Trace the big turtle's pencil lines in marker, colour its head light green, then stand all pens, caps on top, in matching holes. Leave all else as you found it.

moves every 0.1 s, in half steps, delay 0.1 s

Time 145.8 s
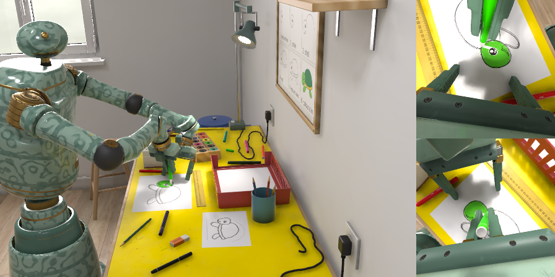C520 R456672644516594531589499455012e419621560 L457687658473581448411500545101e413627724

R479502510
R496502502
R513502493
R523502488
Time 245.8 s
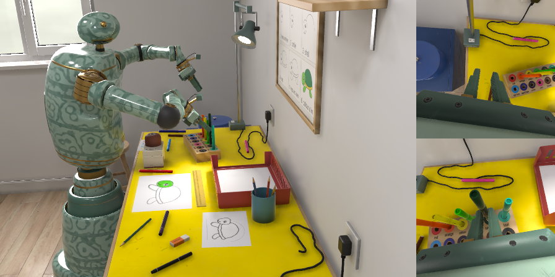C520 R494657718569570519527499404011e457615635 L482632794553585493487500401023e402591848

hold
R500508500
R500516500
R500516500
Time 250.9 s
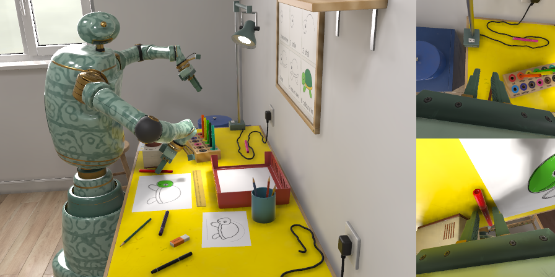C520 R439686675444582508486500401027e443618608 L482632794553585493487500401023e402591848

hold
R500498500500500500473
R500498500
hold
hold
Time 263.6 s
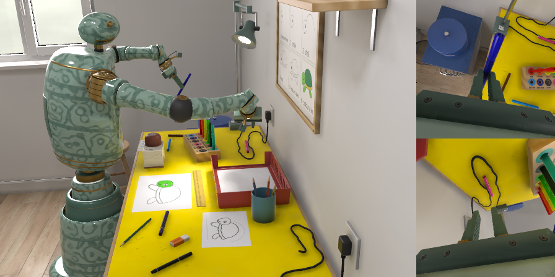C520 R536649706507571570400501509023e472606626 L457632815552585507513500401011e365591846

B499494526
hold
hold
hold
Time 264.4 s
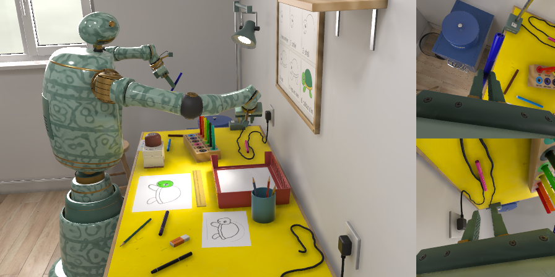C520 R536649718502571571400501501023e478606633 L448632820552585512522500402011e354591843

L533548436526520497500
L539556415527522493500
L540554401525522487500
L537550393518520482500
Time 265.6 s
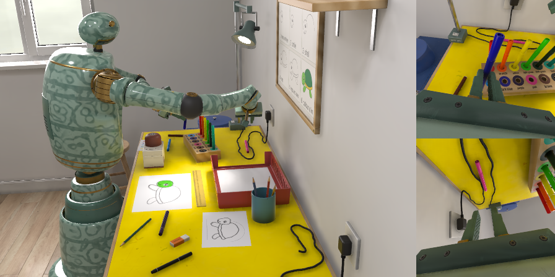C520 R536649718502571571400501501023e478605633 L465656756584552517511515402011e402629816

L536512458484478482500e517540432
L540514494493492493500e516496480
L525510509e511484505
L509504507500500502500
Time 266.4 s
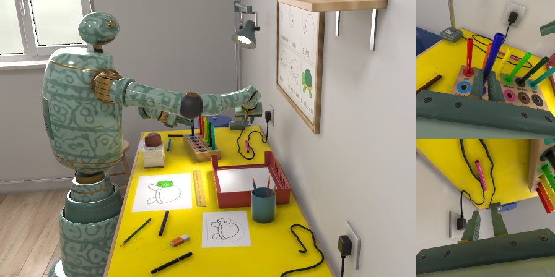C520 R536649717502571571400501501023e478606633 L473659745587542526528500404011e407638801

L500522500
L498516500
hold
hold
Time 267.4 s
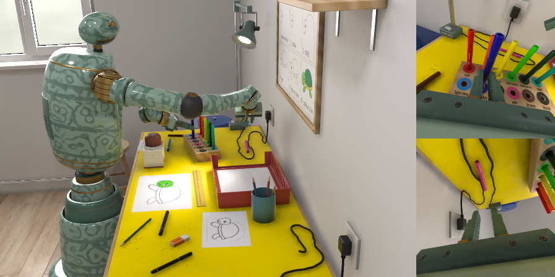C520 R536649718502571571400501501023e478606633 L473664745587543526528500404011e406639801

hold
L498514500
L498526500e500500500
L498530500e502500500
L500528498e500502498
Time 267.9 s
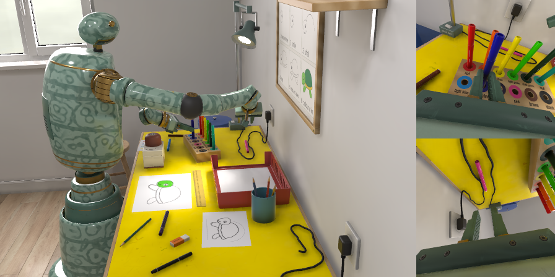C520 R536649718502571571400501501023e478606633 L473667746587542526528500404011e406640801

L500518498
hold
hold
hold
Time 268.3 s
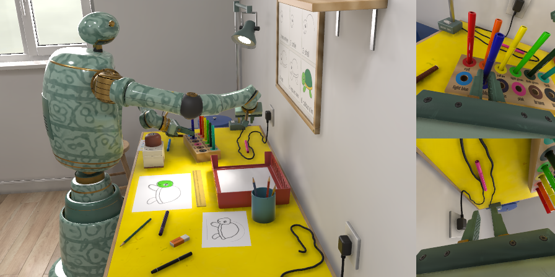C520 R536649717502571571400501501023e478605633 L473671745587542526528500404011e406640800

R500498500500500500504 L498500500500500500512
hold
R498498500
hold
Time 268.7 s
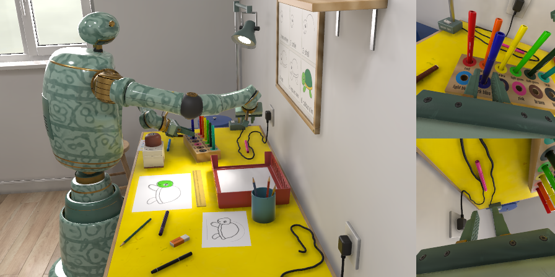C520 R536649718501571571400501501027e478605633 L473671745587542526528500404023e406640800

R500516496 L486490498
R499544490 L463478492
R499572486 L445462508499500506500e474512519
R498594484 L436446543497500512500e463496550
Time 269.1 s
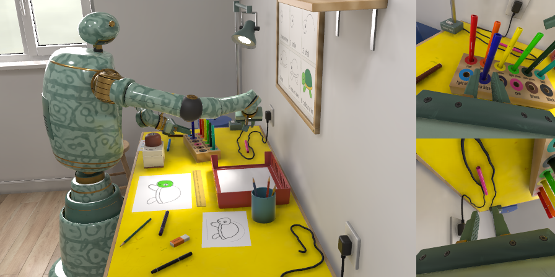C520 R536655716501571571400501501027e478608633 L468668745587543525528500404023e404642800

R499592494 L448440576496502519500e456474577
R499570512 L465444602494502523500e452444598
R500538518 L478448615494502523500e447418606
R499514510500500500500 L480450617494502523500e437402603
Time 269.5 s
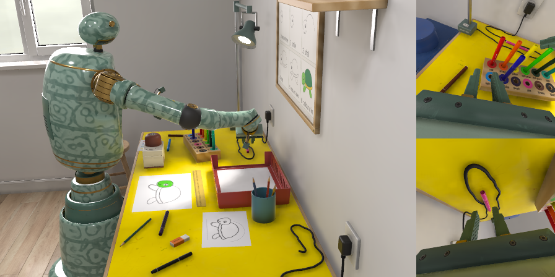C520 R536673717501570571400501501027e476617638 L458656763580556522526501404023e395636816

L480452615495502525500e423398593
L480452615495502525500e412400576
L480450615495502525500
L480448615494502523500
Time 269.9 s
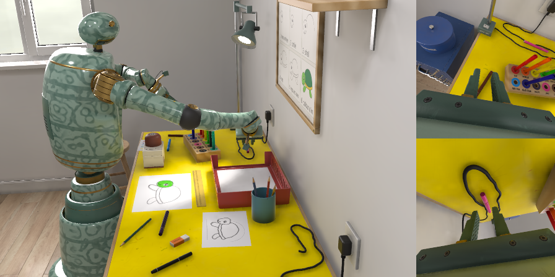C520 R536674717501570571400501501027e476618639 L454645788569570518524501403023e378614836

L480450613494502523500
L481454605494502523500
L483460588496502519500
R498500500 L489472564498502514500
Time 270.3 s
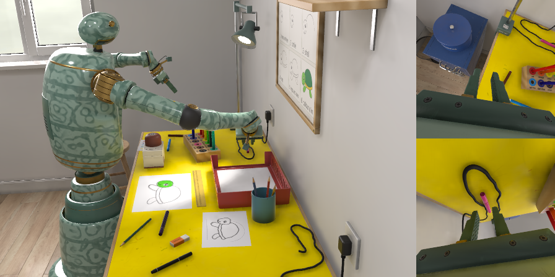C520 R536674717501570571400501501027e476618639 L450635812556582513522500403023e359599842

L492482539499502508500
L496492517
hold
hold
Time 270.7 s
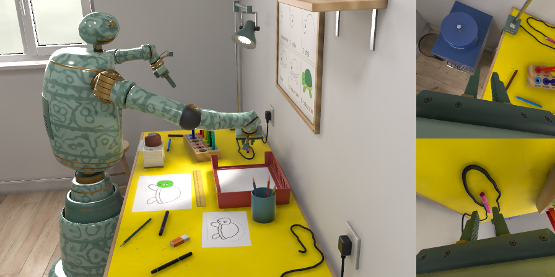C520 R536674717501570571400501501027e476618639 L448631819552584511521500402023e355596843

hold
hold
L500502500
hold
hold
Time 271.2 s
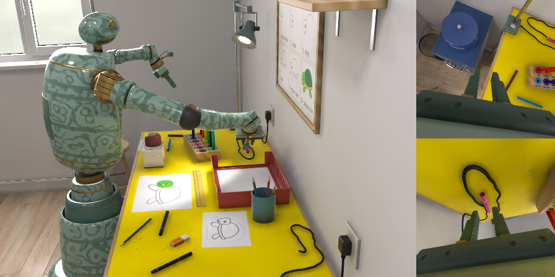C520 R536674717501570571400501501027e476618639 L448632819552584512521500402023e355596843

hold
R500514514500500500495
R499528528
R498534534
R500534534500502498500
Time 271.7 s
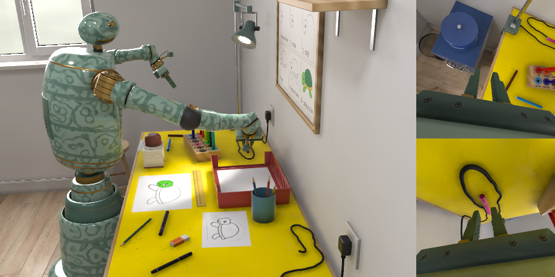C520 R536677721501570571400500501022e476620643 L448632819552584512521500402023e355596843

R499526526
R500516516
R501510512
R499508510
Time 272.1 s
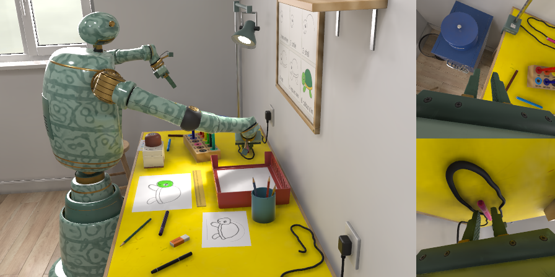C520 R536683726502570571400501501022e476623651 L448632819552584512521500402023e355596843

R499506506
hold
hold
hold
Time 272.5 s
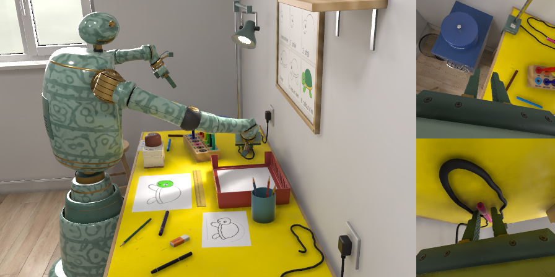C520 R536685728502570571400501502022e475624653 L448632819552584512521500402023e355596843

R500498500500500500478
hold
hold
hold
R497484492500498500500
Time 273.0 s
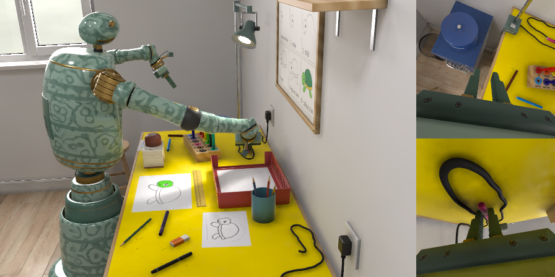C520 R536685728502570571400501502011e475624653 L448632819552584512521500402023e355596843

R496460480500496498500
R483438492497482490500
R460422522492460479500
R445418552486442467500
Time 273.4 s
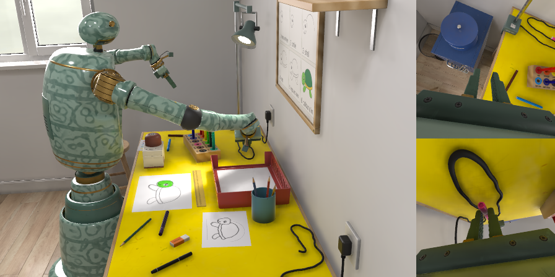C520 R534677726500571570400505496011e477620647 L448632819552584512521500402023e355596843

R437426569484434460500e519448530
R437434573483432456500
R439434571483434454500
R443434566481436452500
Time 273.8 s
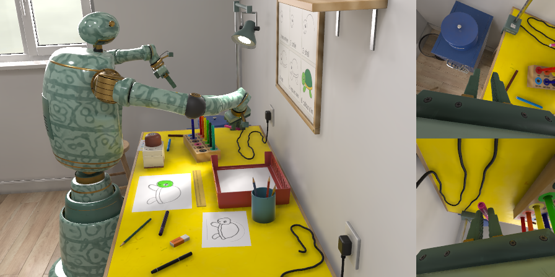C520 R521661740492580559419529450011e480609651 L448632819552584512521500402023e355596843

R449432566482438448500
R450432564482442448500
R452428561482444446500
R454424561482446444500
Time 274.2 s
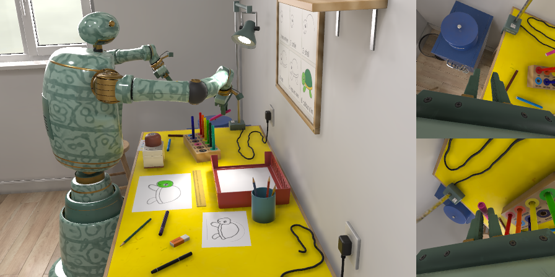C520 R510646754502590544465542416011e482598662 L448632819552584512521500402023e355596843

R456422561484448441500
R456420559483452439500
R458418557485456439500
R456416557485458439500
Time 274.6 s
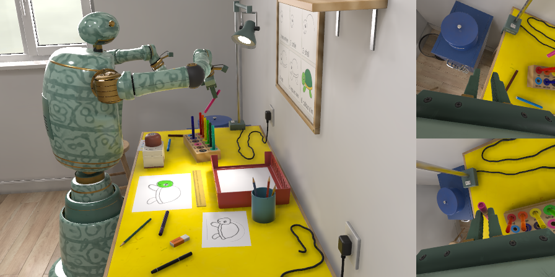C520 R500629768527589537519533407011e479586675 L448632819552584512521500402023e355596843

R456418555488462441500
R463428546490470449500
R471446533494480462500e477460529
R482466518497488476500
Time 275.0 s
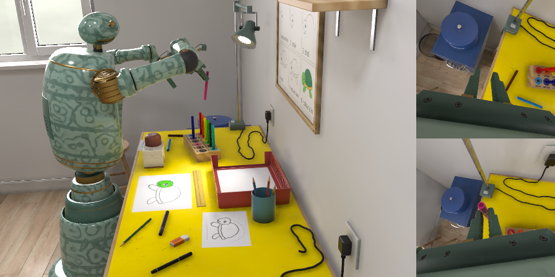C520 R491612779553575540554507416011e473574686 L448632819552584512521500402023e355596843

R493484507499494490500 L500498498
hold
hold
hold
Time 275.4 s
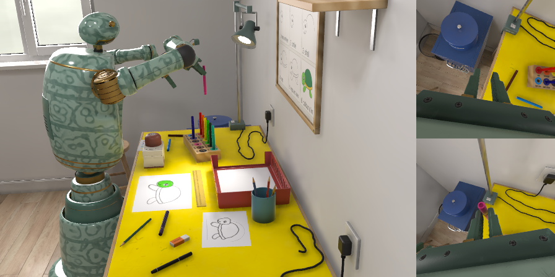C520 R488608782558570542559499419011e471571688 L448632819552584512521500402023e355597843

hold
hold
R500500498
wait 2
B499500499
B494500491
B485500475
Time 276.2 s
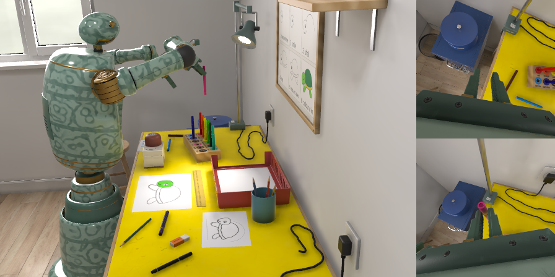C520 R489608781558570542558500419011e471571688 L449632819552585511521500402023e355597843

B474500459
B465500446
B460500438
B459501434
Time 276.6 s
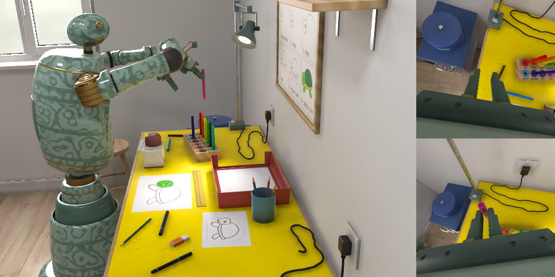C520 R487608758563570533547500412011e460571671 L452632801553585504507500400023e362597838

B461501439
B466500446
R498500500 B474500458
L500500500500500502500 B484500474
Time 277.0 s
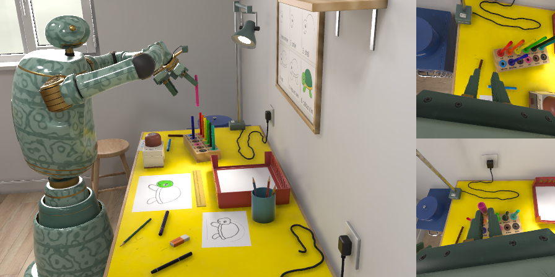C520 R480608729568570522531500405011e437571647 L453632777553584495490500401023e372597829

hold
hold
hold
hold
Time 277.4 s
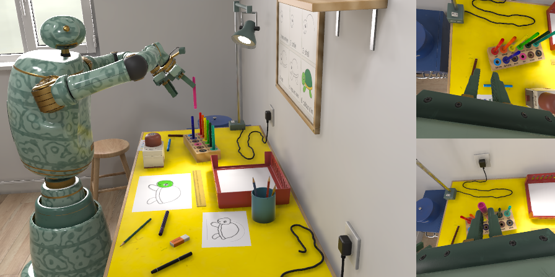C520 R478608724569570519528500404011e430571642 L453632773552585493487500401023e374597827

hold
hold
hold
R494522499
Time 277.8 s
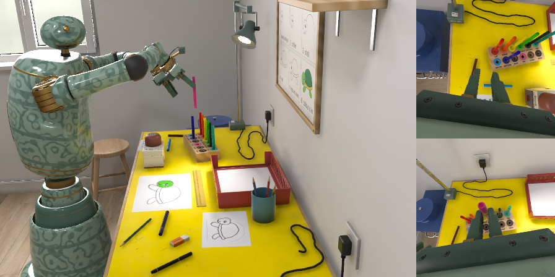C520 R478608724569570520528500404011e431571642 L453632773552585493487500401023e374597827

R485548496
R481572494
R477594492
R475604491
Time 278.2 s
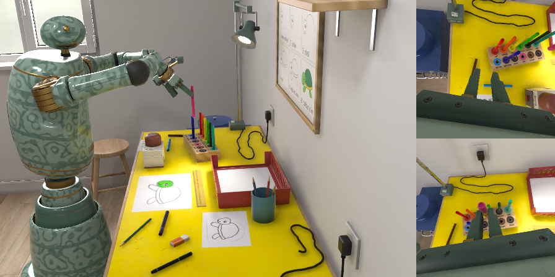C520 R475620723569570520528500404011e432575641 L453632773552585493487500401023e374597827

R477604492
R498594500
R519578508e500548516
R531552509e499532512
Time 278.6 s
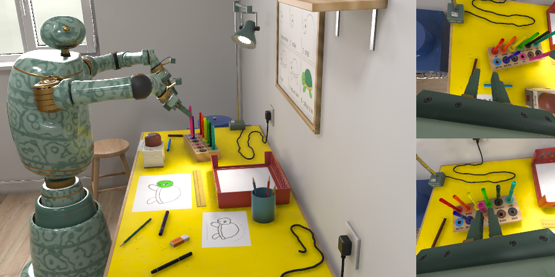C520 R474642723569570519527499404011e433588641 L453632773552585493487500401023e374597827

R533524509e499518512
R521508506
hold
hold
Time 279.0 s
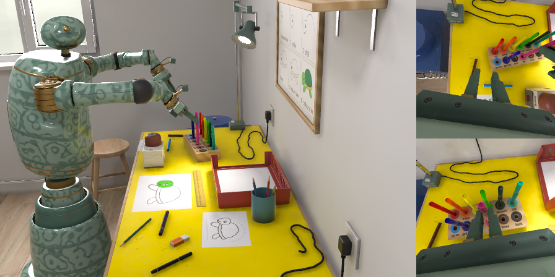C520 R480648724569570519527499404011e433593644 L453632773552585493487500401023e374597827

hold
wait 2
R500506498
R500514498
R500516500
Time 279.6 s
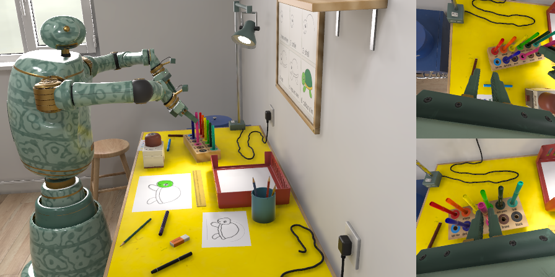C520 R479648724569570519528500404011e433593644 L453632773552585493487500401023e374597827

R500514500
R500508500
hold
hold
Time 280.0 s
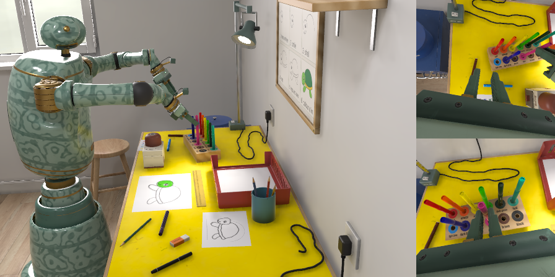C520 R480651724569570519528500404011e433595644 L453632773552585493487500401023e374597827

R498512498
R498526498
R498532500
R498528500
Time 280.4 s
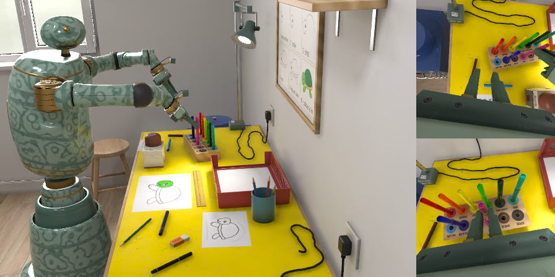C520 R480654724569570519527499404011e433597644 L453632773552585493487500401023e374597827

R498516500
hold
hold
R500498498500500500512
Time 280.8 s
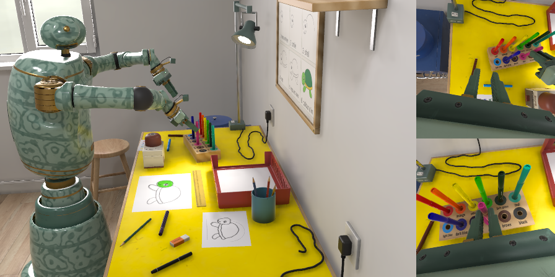C520 R480659724569570519528500404011e432600645 L453632773552585493487500401023e374597827

hold
R496496498
R479480492
R460462480502502502500e505470473
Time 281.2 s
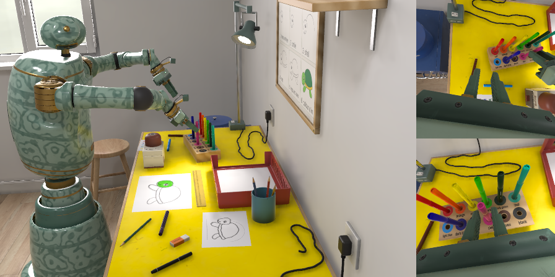C520 R479658724569570519528500404023e432600645 L453632773552585493487500401023e374597827

R446456449511508507500e508464439
R445460417522514514500e505472401
R458478394528520519500e497490374
R475500382533524523500e481508361
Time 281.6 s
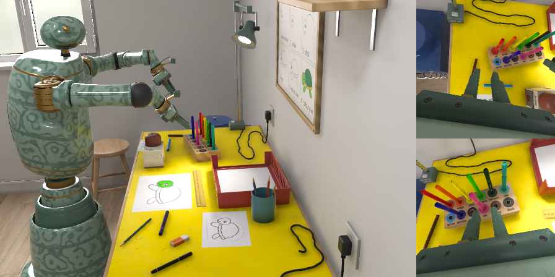C520 R469650714566571522522509403023e434594631 L453632773552585493487500401023e374597827

R485512379535526526500e465520357
R489516376533528527500e450520356
R489516376533528527500e438514368
R491516376531528529500
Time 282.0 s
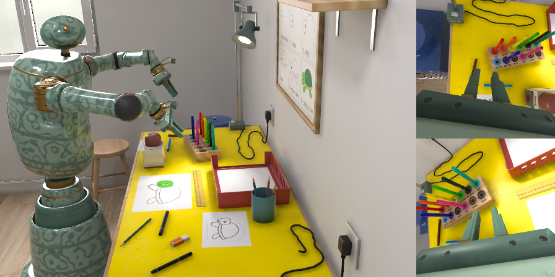C520 R465652687558576529500536407023e427597601 L453632773552585493487500401023e374596827

R489516375531530531500
R489516378529528529500
R491516376527528531500
R491516376525530531500
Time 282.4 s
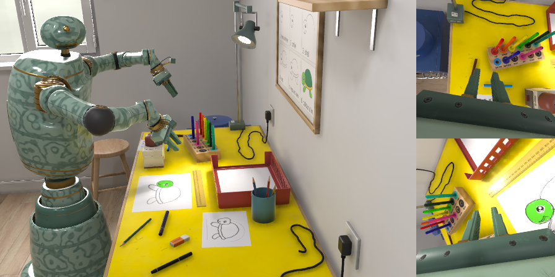C520 R463655660548580537471554421023e408598575 L453632773552585493487500401023e374597827

R489516378524530532500
R489516376524530534500
R491514378522530534500
R491514380520530534500
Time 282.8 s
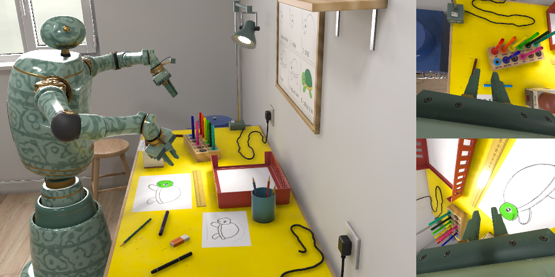C520 R461659633537582543442557442023e388597562 L453632773552585493487500401023e374597827

R489516378520530536500
R487516379520530536500
R489514378518530536500
R489514378514530539500
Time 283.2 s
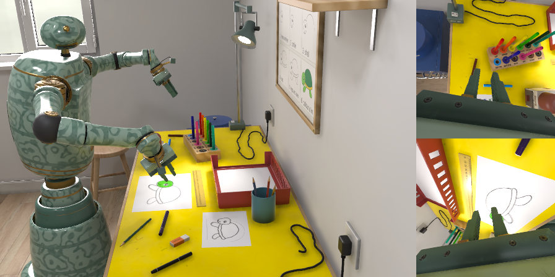C520 R459662606525583549417545466023e378596558 L453632773552585493487500401023e374597827

R489514378512530539500e521500506
R489516380512530539500
R492516386510530537500
R493520400508526535500
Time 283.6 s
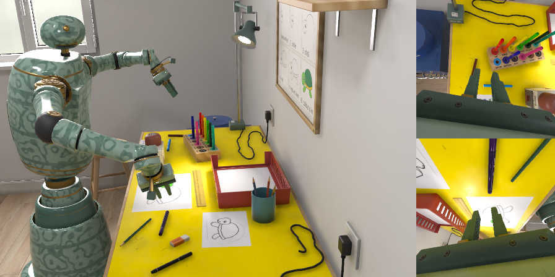C520 R456665578513583555403521491023e381596559 L453632773552585493487500401023e374596827

R496530440505518526500
R498538480502510516500
R498526498
R498510502498502502500
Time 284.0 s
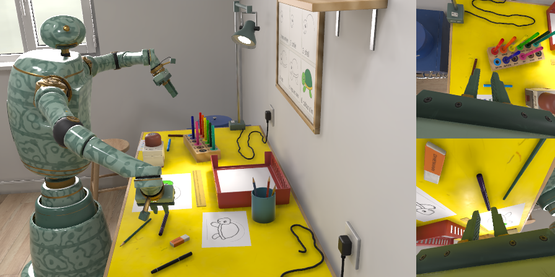C520 R455672564506581558400502506023e392603564 L453632773552585493487500401023e374596827

hold
hold
R500520516500500500504e496516498
R501542530e494530503
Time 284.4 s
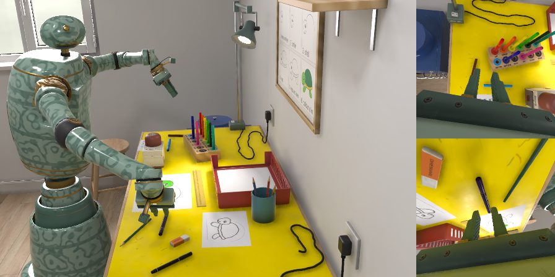C520 R455673564505582557400502507023e392604564 L453632773552585493487500401023e374596827

R502548534e494530505
R502542534e494528505
R501530526e496522504
R500520514e498514504
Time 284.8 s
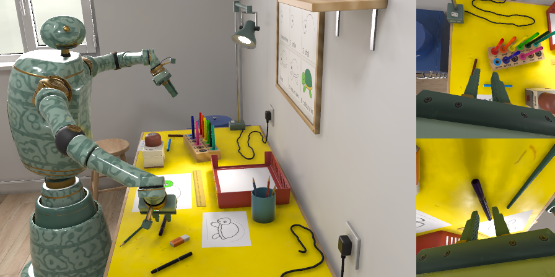C520 R456683571505582558400501507027e391610565 L453632773552585493487500401023e374597827

R499510506
hold
hold
R500498500500500500473
